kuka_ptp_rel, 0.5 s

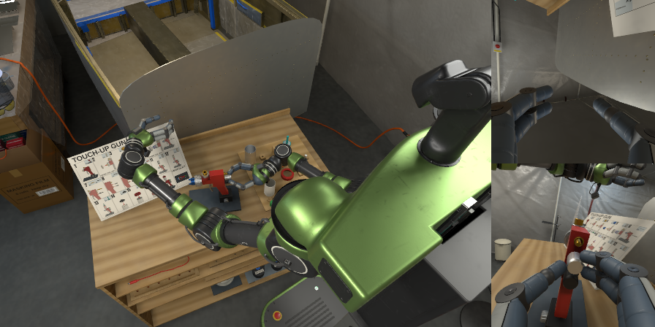R joints -15 14 74 79 -89 -16, 561 136 1049, 41 91 1, 87 -39 31, 16, tips 0 -17 144, 12 17 146, -12 16 146. L joints 23 38 70 67 -53 -154, 792 285 1248, 42 -90 -11, 91 42 -4, 51, tips 0 34 145, 12 -33 146, -12 -34 146. Torso joints 736. Base. Camera -84 457 2066, 52 -32 -79, -53 -85 -1

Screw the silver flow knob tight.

R: PTP_REL {A1 -0.62, A2 -1.00, A3 3.09, A4 -6.58, A5 2.82, A6 -5.80}
R: GRIP(21.3)
R: SET_thumb({thumb_x 0.0, thumb_y -2.6, thumb_z 0.8})
R: SET_index({index_x 0.0, index_y 2.2, index_z 0.6})
R: SET_middle({middle_x 0.0, middle_y 1.6, middle_z 0.0})
L: PTP_REL {A1 -0.01, A2 0.05, A3 -0.12, A4 0.02, A5 0.03, A6 -0.06}
L: GRIP(50.5)
